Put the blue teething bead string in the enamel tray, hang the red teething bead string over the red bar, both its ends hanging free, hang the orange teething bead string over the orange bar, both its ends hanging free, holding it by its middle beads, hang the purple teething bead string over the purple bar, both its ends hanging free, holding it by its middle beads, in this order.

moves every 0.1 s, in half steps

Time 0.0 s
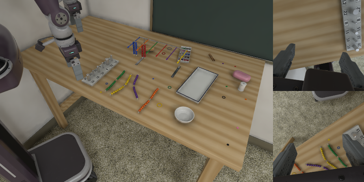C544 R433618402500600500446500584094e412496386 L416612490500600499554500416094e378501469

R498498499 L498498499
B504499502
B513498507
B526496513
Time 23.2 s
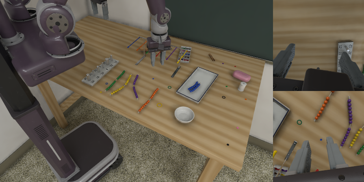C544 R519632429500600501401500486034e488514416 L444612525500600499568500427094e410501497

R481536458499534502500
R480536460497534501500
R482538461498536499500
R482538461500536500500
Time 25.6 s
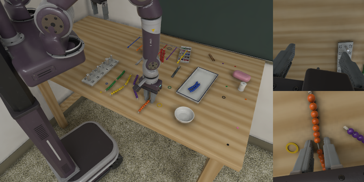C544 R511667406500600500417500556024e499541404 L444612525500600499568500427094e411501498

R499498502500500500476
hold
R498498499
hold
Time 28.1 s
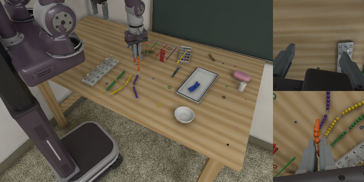C544 R495629446501600499409500459011e473509428 L444612525500600499568500427094e411501498

R479494572502462501500
R493496573502462501500
R507498572502462501500
R523500570502462501500
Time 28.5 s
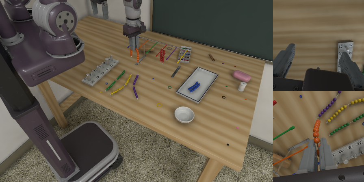C544 R494628462500600499425500434011e470511436 L444612525500600499568500427094e411501498

R533504565503462499500
R537510562503464499500
R534514559501468498500
R527520545501482498500
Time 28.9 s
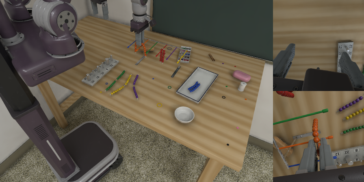C544 R501630476500600500445499416011e474519443 L444612525500600499568500427094e411501497

R517522527
R507514511
hold
hold
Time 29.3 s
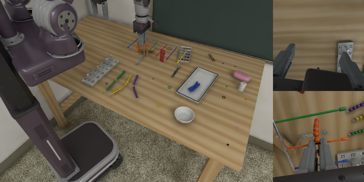C544 R504634480500600500447500415011e475523445 L444612525500600499568500427094e411501497

hold
R500500500
R500500500500498500523
hold
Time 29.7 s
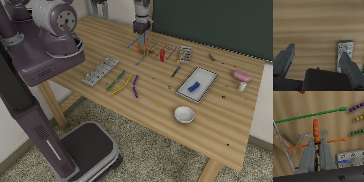C544 R504634480500600500447500415016e475523446 L444612525500600499568500427094e411501498

R499498497500500500500
hold
R498498499
hold
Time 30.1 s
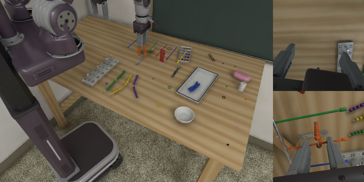C544 R504634480500600500447500415034e476523446 L444612525500600499568500427094e411501498

hold
hold
hold
R499478497500508500500
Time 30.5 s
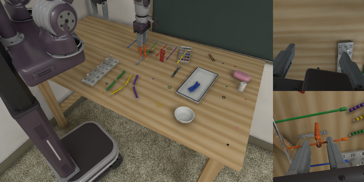C544 R504634480500600500447500415034e476523446 L444612525500600499568500427094e411501498

R497460493500516500500
R493460477500522500500
R488466455500526500500
R483478436500530500500
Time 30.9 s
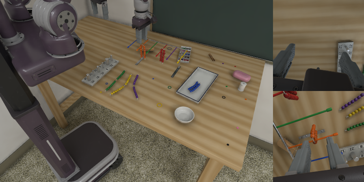C544 R502626475500600500435501424034e473516441 L444612525500600499568500427094e411501498

R480490425500532500500
R481502420499534502500
R480510422499536502500
R479524424499534502500
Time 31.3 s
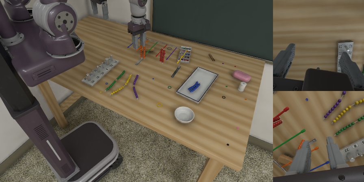C544 R498626459500600501417501444034e472510432 L444612525500600499568500427094e411501498

R480536429497534501500
R484548438498534499500
R484558446498534499500
R486564449500534500500
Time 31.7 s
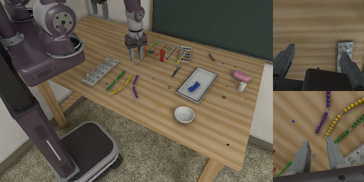C544 R495637445500600500405500468034e477515429 L444612525500600499568500427094e411501498

R488566455500534500500
R488566455500534500500
R486562454498534499500e522556488 Le503502502
R488550462498528499500e509546485 Le503500502
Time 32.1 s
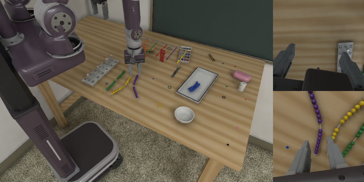C544 R493652435499600500400499494034e483526428 L444612525500600499568500427094e411501498

R490536470501520498500e505536484 Le503500502
R493518484501510498500
hold
hold
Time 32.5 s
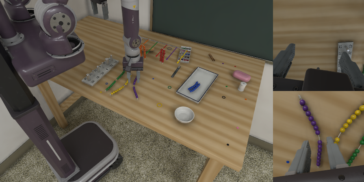C544 R492657431500600500400500503034e483531426 L444612525500600499568500427094e411501498

hold
hold
R499508497500500500490
R499520497
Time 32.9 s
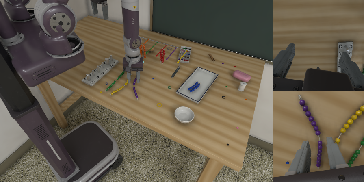C544 R492659431500600500400500503024e484532426 L444612525500600499568500427094e411501498

R498530499e500532500 Le503500502
R496534500
R496530500
R498522499
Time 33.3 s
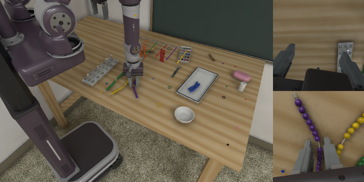C544 R492666431500600500400500503024e484539426 L444612525500600499568500427094e411500498

R498510499
hold
R498498499
R498498499500498500476
hold
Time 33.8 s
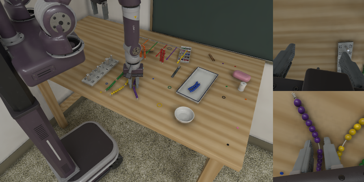C544 R492667431500600500400500503023e484541426 L444612525500600499568500427094e411500498

hold
hold
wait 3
R498484499
R498466499500498500500e502468501 Le502504501
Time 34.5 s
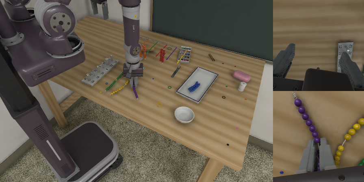C544 R492665431500600500400500502011e484539426 L444612525500600499568500427094e411500498

R498442499500496500500e497444498 Le500504500
R500422500500492500500e488426493 Le498502499
R500414500500486500500e493418493 Le498502499
R504412500499478502500
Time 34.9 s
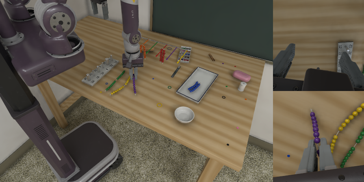C544 R491650431501600500400501496011e482524425 L444612525500600499568500427094e411501498

R518418502499472502500
R531428503500468500500
R549444504500466500500
R566460508499466502500
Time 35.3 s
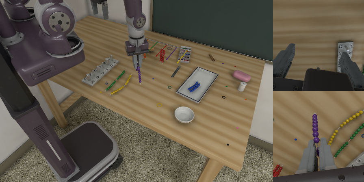C544 R498634432500600501404501473011e479511420 L444612525500600499568500427094e411501498

R576474509499464502500
R582482508500464500500
R581486510501466498500
R580488514501466498500
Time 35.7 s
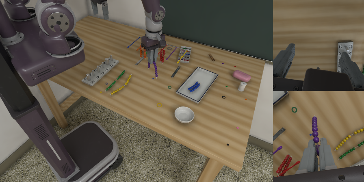C544 R516630434499600500415499448011e485513419 L444612525500600499568500427094e411501498

R575490527499464497500
R568494542499464497500
R557498556501466498500
R549502565501466498500
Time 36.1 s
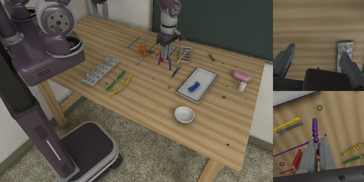C544 R532629443499600499432499427011e491519423 L444612525500600499568500427094e411501498

R544508567502468497500
R535516561504474498500
R524520545503486499500
R514520527501496498500
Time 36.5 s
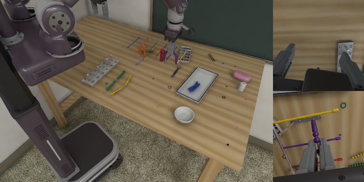C544 R540632455499600500447499415011e495529429 L444612525500600499568500427094e411501498

R504512512
hold
Re515490507
hold
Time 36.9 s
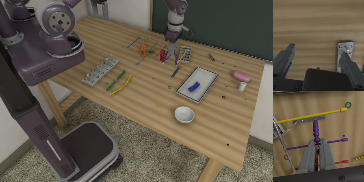C544 R541634457500600500447500415011e496531430 L444612525500600499568500427094e411501498

hold
R498500499500500500523
hold
hold
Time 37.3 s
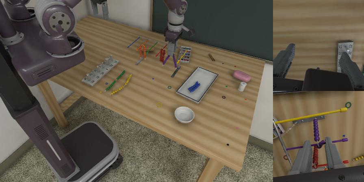C544 R541634457500600500447500415034e496531430 L444612525500600499568500427094e411501498

hold
hold
hold
hold
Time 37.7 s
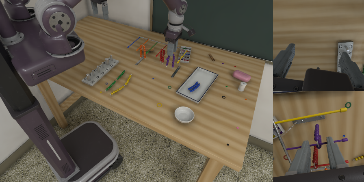C544 R541634457500600500447500415034e496531430 L444612525500600499568500427094e411501498

R497482501
R498464499
R496442495
R492426490500500500512
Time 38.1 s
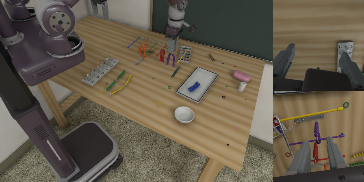C544 R541627457500600500447500415034e494526429 L444612525500600499568500427094e411501498

R482424475
R472430457499500502532
R460442438
R453452427499500502519
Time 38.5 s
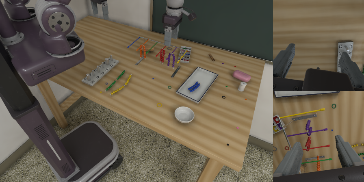C544 R535612448501600500447501415068e487512422 L444612525500600499568500427094e411501498

R452460426
R456464431499500502507
R467472447
R477482465
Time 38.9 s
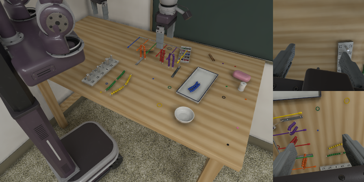C544 R527605434501600501447501415094e479501413 L444612524500600499568500427094e411501498

R487492483
hold
hold
hold
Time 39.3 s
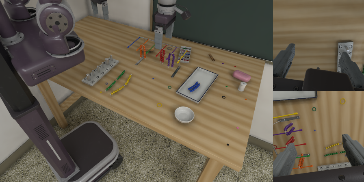C544 R525604432500600500447500415094e478500412 L444612525500600499568500427094e411501498

hold
hold
hold
R498498499
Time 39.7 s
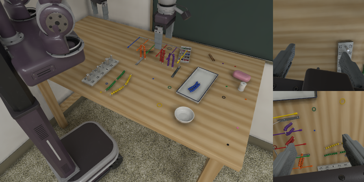C544 R525604432500600500447500415094e478500412 L444612525500600499568500427094e411501498

hold
hold
hold
hold
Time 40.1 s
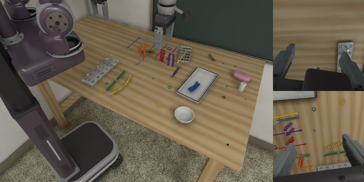C544 R525604432500600500447500415094e478500412 L444612525500600499568500427094e411501498

hold
hold
hold
hold
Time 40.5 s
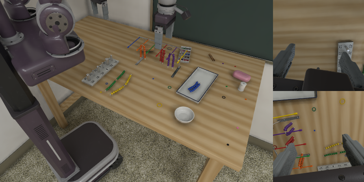C544 R525604432500600500447500415094e478500412 L444612525500600499568500427094e411501498

done
